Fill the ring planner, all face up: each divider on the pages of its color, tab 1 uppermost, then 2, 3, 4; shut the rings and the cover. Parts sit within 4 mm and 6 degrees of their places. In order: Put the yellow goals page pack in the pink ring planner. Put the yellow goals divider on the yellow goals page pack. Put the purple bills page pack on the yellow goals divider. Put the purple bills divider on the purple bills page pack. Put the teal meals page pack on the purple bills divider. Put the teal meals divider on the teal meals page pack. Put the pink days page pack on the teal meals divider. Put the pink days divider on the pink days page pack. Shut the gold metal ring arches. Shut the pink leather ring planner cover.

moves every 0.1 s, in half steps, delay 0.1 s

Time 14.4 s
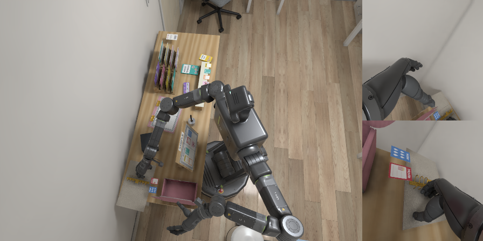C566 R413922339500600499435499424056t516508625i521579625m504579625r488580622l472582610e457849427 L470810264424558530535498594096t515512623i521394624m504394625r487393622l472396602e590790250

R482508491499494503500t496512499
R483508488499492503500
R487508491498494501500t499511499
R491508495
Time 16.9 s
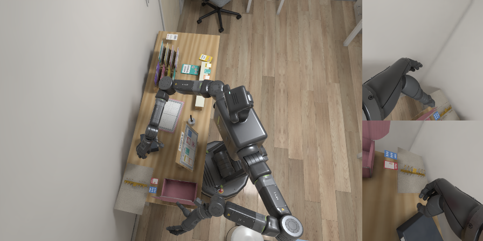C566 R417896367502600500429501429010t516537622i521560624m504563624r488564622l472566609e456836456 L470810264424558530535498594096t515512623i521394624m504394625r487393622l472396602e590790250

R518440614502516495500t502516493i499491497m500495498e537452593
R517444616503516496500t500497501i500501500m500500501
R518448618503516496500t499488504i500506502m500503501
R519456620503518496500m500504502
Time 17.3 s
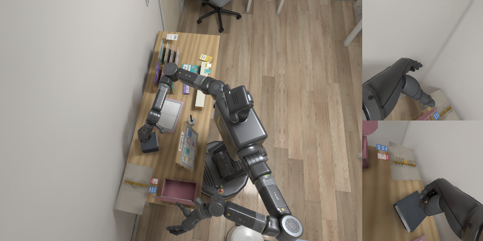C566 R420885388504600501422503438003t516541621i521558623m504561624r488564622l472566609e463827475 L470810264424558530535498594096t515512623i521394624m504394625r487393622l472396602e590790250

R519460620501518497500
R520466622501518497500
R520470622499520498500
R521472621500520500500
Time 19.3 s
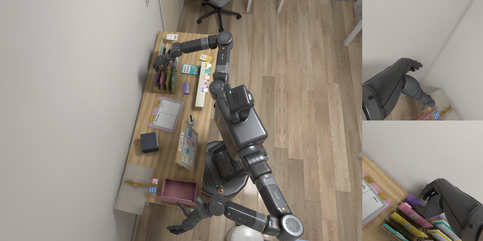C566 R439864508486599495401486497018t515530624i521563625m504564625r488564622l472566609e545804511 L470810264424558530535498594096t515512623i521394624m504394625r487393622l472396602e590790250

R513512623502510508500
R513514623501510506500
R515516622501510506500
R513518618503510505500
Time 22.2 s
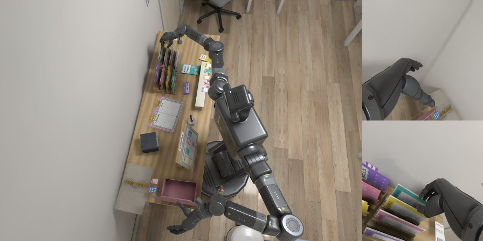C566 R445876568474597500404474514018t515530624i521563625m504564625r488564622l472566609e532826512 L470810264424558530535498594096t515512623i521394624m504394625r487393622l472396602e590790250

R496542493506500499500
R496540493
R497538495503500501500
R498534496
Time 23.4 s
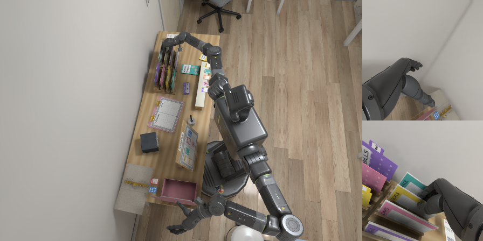C566 R444891568473596503405473513003t515537625i521555626m504556626r487555622l472558609e530834510 L470810264424558530535498594096t515512623i521394624m504394625r487393622l472396602e590790250

Rt501516494i500491496m500497498r500497498l500494500
R498486496t503531485i499484493m500494496r501495498
R496462497t505540477i498479489m501491494r501495498l501498499
R496442497t505538478r501494498l502497499
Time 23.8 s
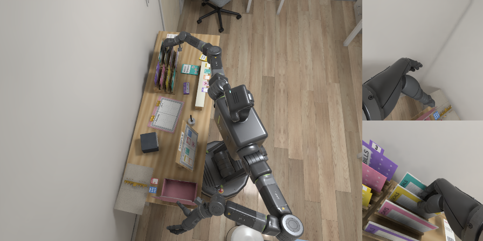C566 R444891568474596503404473513000t515539625i522552626m504553625r487554622l472552610e530834510 L470810264424558530535498594096t515512623i521394624m504394625r487393622l472396602e590790250

R498434496t505538478i495477488m501489494
R498448496i497476488r501494497l501498499
R499472498t504536479i497474487l499500500
Rm500490495
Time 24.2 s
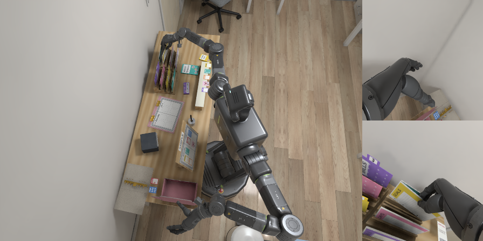C566 R444880568474596503404473513000t516541624i521554626m505552624r488551621l474549609e533828511 L470810264424558530535498594096t515512623i521394624m504394625r487393622l472396602e590790250

R499498498r500498499
hold
hold
hold
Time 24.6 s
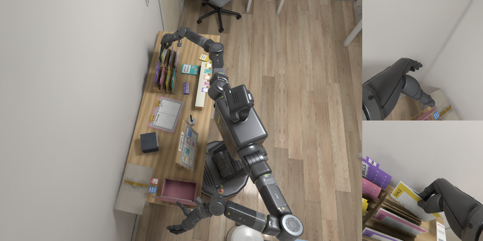C566 R444879568474596503405473513000t516541624i521553626m505552624r488551621l473549609e533828511 L470810265424558530535498594096t515512623i521394624m504394625r487393622l472396602e590790250

Rm500491495l501499500
hold
R501496497
hold
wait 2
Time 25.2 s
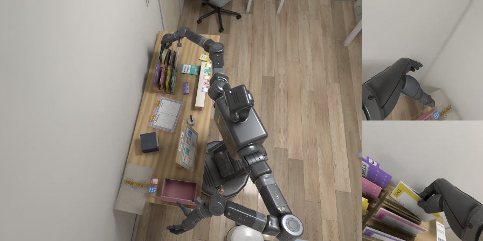C566 R444879568474596503405473513000t516541624i521553626m504552624r488551621l473549609e534828511 L470810264424558530535498594096t515512623i521394624m504394625r487393622l472396602e590790250

R497472486499502498500
R494446470494502496500
R488430439488504493500
R485434411481506489500
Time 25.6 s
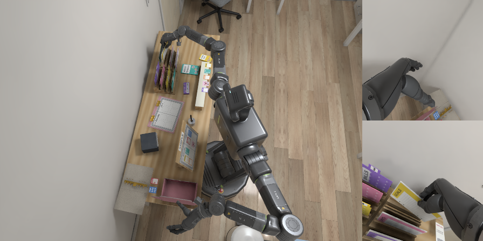C566 R444873564475597501404475515000t516541624i521553626m504552624r488551621l473549609e536825512 L470810265424558530535498594096t515512623i521394624m504394625r487393622l472396602e590790250

R479442390475508486500
R479454384472510485500
R475466381471510485500i497473486r500499500e506442499
R475474381473512486500
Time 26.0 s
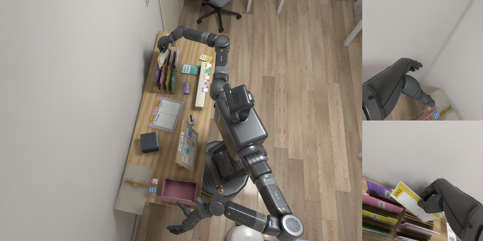C566 R441863543484598487404487523000t516541624i521553626m504552624r488551621l473549609e541813512 L470810264424558530535498594096t515512623i521394624m504394625r487393622l472396602e590790250

R474482379472512485500
R473488377472512485500
R471496376471514487500
R469500377473514486500
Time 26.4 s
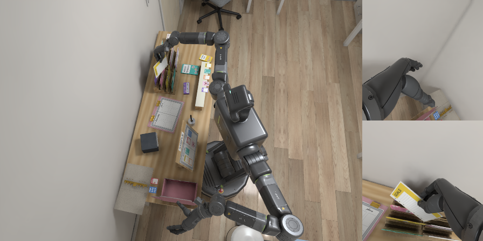C566 R437860519492595470405502532000t516541624i521553626m504552624r487551621l473549609e540804512 L470810264424558530535498594096t515512623i521394624m504394625r487393622l472396602e590790250

R468506380475516486500
R468512380475516486500
R465518379475518486500
R466520381477518485500e443510501
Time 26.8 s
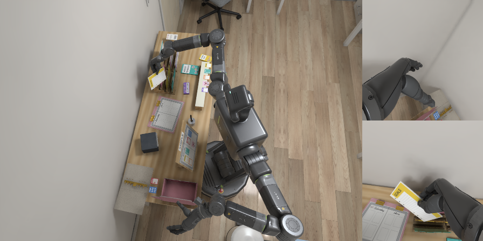C566 R431861495497590456410517540000t516541624i521553626m504552624r487551621l473549609e533800512 L470810264424558530535498594096t515512623i521394624m504394625r487393622l472396602e590790250

R466522381478520482500e433518500
R466520381478522482500e432524498
R468520380479524479500
R468516380480524478500
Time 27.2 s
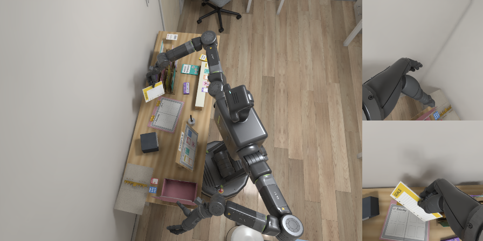C566 R425866472500582443419534548000t516541624i521553626m504552624r487551621l473549609e521802512 L470810264424558530535498594096t515512623i521394624m504394625r487393622l472396602e590790250

R470512379480524477500
R472510375480524477500
R475508376480524477500
R476510378481524476500
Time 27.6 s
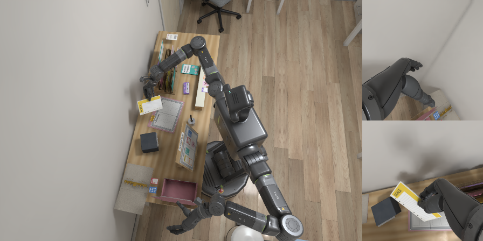C566 R420868448502574432434552554000t516541624i521553626m504552624r487551621l473549609e505809509 L470810264424558530535498594096t515512623i521394624m504394625r487393622l472396602e590790250

R476512378482524478500
R475516376485524478500t503536479i497472485m501492496r501498500l499499500
R476522378486524480500e414540442
R478526377487522482500
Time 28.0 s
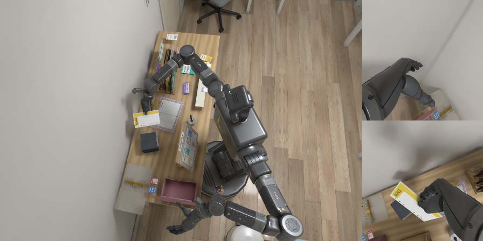C566 R416870424502565424452567557000t516541624i521553626m504552625r488551621l472549609e488819500 L470810264424558530535498594096t515512623i521394624m504394625r487393622l472396602e590790250

R478532382488522486500
R479536384489520487500r500497499l501499499
R478542386489520487500
R478544388492518488500
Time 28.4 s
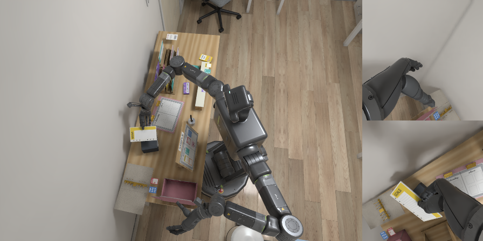C566 R411877400497559420467575557000t516541624i521553626m504552625r488551622l472548609e473827487 L470810264424558530535498594096t515512623i521394624m504394625r487393622l472396602e590790250

R478548388493518490500
R478550388494518492500e452538408
R477552389494518492500e457532403
R477552393495518494500
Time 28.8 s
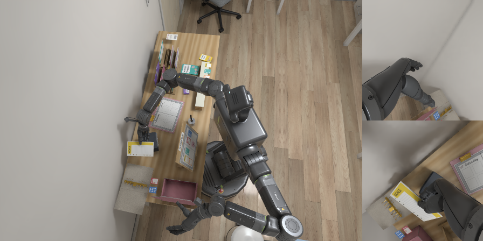C566 R407887378491556418480580557000t516541624i521553626m504552625r488551622l473548608e462835469 L470810264424558530535498594096t515512623i521394624m504394625r487393622l472396602e590790250

R478556393495518494500
R480558396495518494500
R480554405495516494500
R482552418496512495500
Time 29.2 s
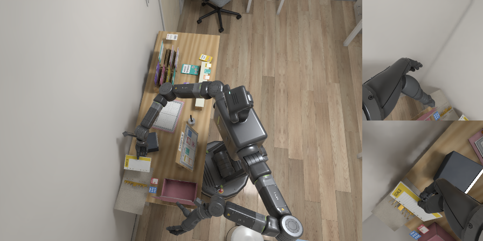C566 R402898356484554417491583555000t516541624i521553626m504552625r488551622l473548608e456842449 L470810264424558530535498594096t515512623i521394624m504394625r487393622l472396602e590790250

R486544440496510497500
R492536461
R496520482500504500500
hold
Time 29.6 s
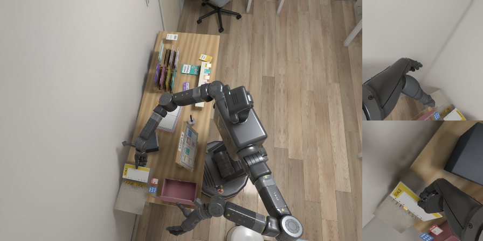C566 R400907344481553417496584554000t516541624i521553626m504552625r488551622l473548608e456847433 L470810263424558530535497594096t515512623i521394624m504394625r487393622l472396602e590790250

Rt503536480r500496498l501500500
hold
hold
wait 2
R503498505
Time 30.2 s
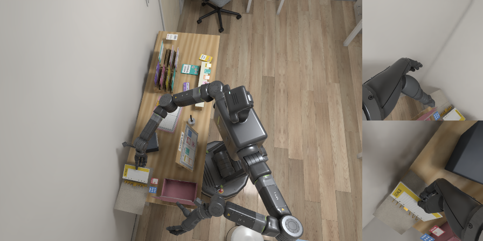C566 R399907344480553418496584555000t516541624i521553626m504552625r487550621l473548608e456847432 L470810264424558530535498594096t515512623i521394624m504394625r487393622l472396602e590790250

hold
R501498506
Rm501493497l499500500
hold
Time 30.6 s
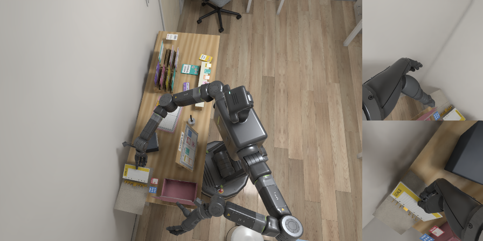C566 R400907345480553418496584555000t516541624i521553626m504552625r487550621l473548608e456847432 L470810264424558530535498594096t515512623i521394624m504394625r487393622l472396602e590790250

hold
Re495488503
Re490478503
R501496502e487470502
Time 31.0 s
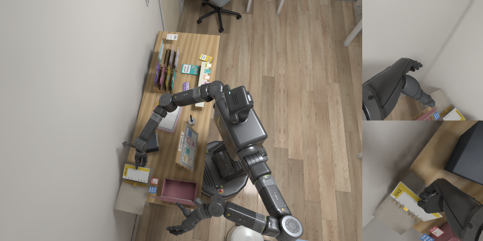C566 R399907345480553418496584555000t516541624i521553626m505552625r487550621l472548608e456847432 L470810264424558530535497594096t515512623i521394624m504394625r487393622l472396602e590790250

Ri497471484e487466500
hold
hold
hold
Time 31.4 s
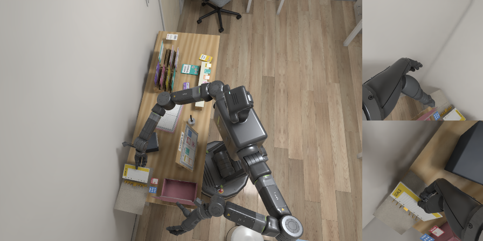C566 R399907345480553418496584555000t516541624i521553626m505552625r487550621l472548608e454841432 L470810264424558530535498594096t515512623i521394624m504394625r487393622l472396602e590790250

R502506504497500499500
R502514504
R501518502497500499500
R502516499497500499500
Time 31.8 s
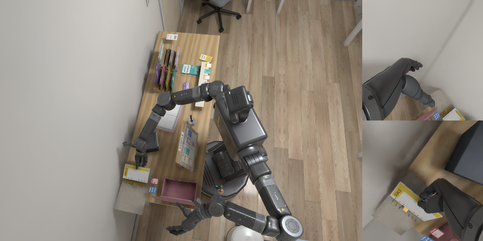C566 R400909345480552417496584554000t516541624i521553626m505552625r487550621l472548608e454842432 L470810264424558530535498594096t515512623i521394624m504394625r487393622l472396602e590790250

R503516501r501496498l501500500
R502516504
R500514504
R501518502
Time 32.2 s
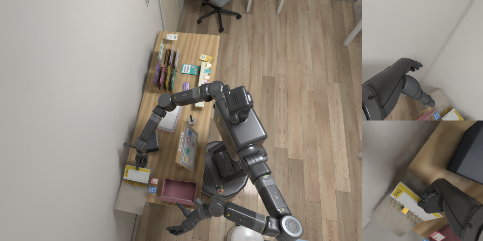C566 R400912345481552417497585553000t516541624i521553626m505552625r487550621l473548609e455844431 L470810264424558530535497594096t515512623i521394624m504394625r487393622l472396602e590790250

R503520501
R503522501e502504490
R499514503
hold
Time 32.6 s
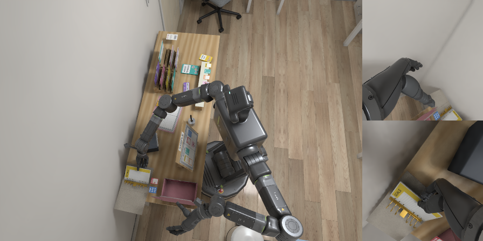C566 R400917345481552417497585553000t516541624i521553626m505552625r487550621l473548609e456846430 L470810264424558530535498594096t515512623i521394624m504394625r487393622l472396602e590790250

hold
hold
R502498504t501528486i498477489m500495497r501497499
Rt500510496i499492497m500498499r500499500
Rt500499500i500501500m500501500r500501500l500501500
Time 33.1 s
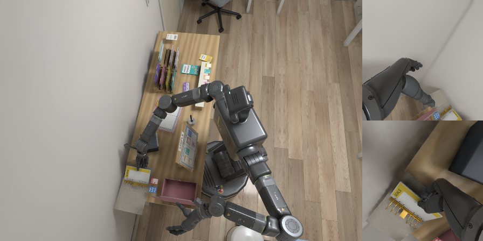C566 R399917345481552417497585553000t516541624i521553626m505552625r487550622l473548609e456846429 L470810264424558530535498594096t515512623i521394624m504394625r487393622l472396602e590790250

Rt500499500m500501500r500502500l500502500
Rt500499500i500502500m500502500r500502500l500503500
Rt500499500i500502500m500503500r500503500l500503500
Rt500495500i500507499m500506500r500507500l500506500
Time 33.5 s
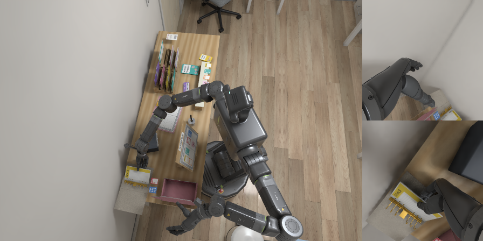C566 R400917345481552417497585553002t515538624i521556626m505554625r487552622l473551608e456846429 L470810264424558530535498594096t515512623i521394624m504394625r487393622l472396602e590790250

Rt500492500i500510499m500508500r500511500l499512501
Rt500494500i500507499m499507500l499512501
Ri500503500
Ri500499500l500504500
